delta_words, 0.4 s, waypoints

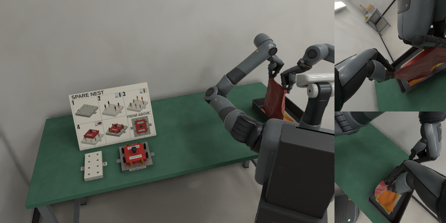R 554 697 1125, -8 95 -29, -48 22 85, 0, tips 12 41 123, 24 48 124, 6 45 64, -14 43 57. L 529 690 1272, -10 99 8, -97 -8 -24, 0, tips 15 -41 124, 24 -52 125, 6 -45 63, -14 -43 56. Base. Camera 1778, -3 58 82, 100 6 0

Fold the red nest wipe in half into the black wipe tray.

R down 1 near 1 tipaway 0t506515495i498487494m500500500r500500500 L away 1 tipaway 0t504484495i499516494m500500500r500500500 B500500500
